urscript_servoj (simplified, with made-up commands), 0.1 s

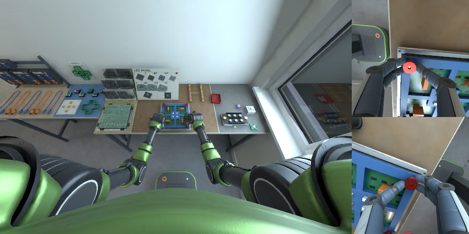R joints -12 6 78 13 -46 160, 547 -102 901, 0 0 -100, -89 -45 0, 20, tips 0 -19 145, 12 18 147, -12 18 147. L joints -15 5 79 -13 -46 -160, 548 118 901, -1 0 -100, 100 0 -1, 21, tips 0 19 146, 12 -18 147, -12 -19 147. Torso joints 827. Base. Head 0 60. Camera 101 0 1815, 50 0 -87, 0 -100 0
right: servoj([-0.2132, 0.1002, 1.3652, 0.2266, -0.7965, 2.7898])
right: rq_move(215)
right: set_thumb([0.000, -0.019, 0.145])
right: set_index([0.012, 0.018, 0.147])
right: set_middle([-0.012, 0.018, 0.147])
left: servoj([-0.2556, 0.0927, 1.3756, -0.2251, -0.8026, -2.7896])
left: rq_move(213)
left: set_thumb([0.000, 0.019, 0.146])
left: set_index([0.012, -0.018, 0.147])
left: set_middle([-0.012, -0.019, 0.147])
set_torso([0.827])
set_base([0.000, 0.000, 0.0000])
set_head([0.0001, 1.0489])

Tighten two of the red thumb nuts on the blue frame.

right: servoj([-0.1466, 0.1442, 1.3160, 0.5655, -1.0042, 2.1659])
right: rq_move(204)
right: set_thumb([0.000, -0.023, 0.145])
right: set_index([0.012, 0.021, 0.147])
right: set_middle([-0.012, 0.022, 0.147])
left: servoj([-0.3217, 0.1386, 1.3244, -0.5609, -1.0081, -2.1678])
left: rq_move(204)
left: set_thumb([0.000, 0.022, 0.145])
left: set_index([0.012, -0.022, 0.146])
left: set_middle([-0.012, -0.022, 0.146])
set_base([0.000, 0.000, 0.0002])
set_head([-0.0012, 1.0487])
